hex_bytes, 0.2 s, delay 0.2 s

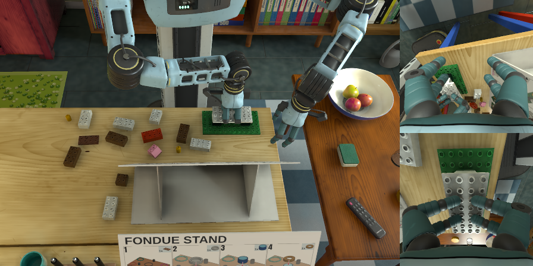R 130 956 721, 0 100 -1, -2 1 100, 14, tips 19 -16 109, 19 15 108, -19 15 108, -19 -16 108. L 280 919 639, -20 98 3, -17 -1 -98, 72, tips 19 44 131, 19 -44 131, -19 -44 131, -19 43 131. Base. Camera 1001, 3 83 56, 100 -4 0

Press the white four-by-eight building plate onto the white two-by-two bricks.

7FF7F178C800800800FFF8007F280780081181680081C8178007F08148038018048008008005A6800800800800800800800800800800800800800800800
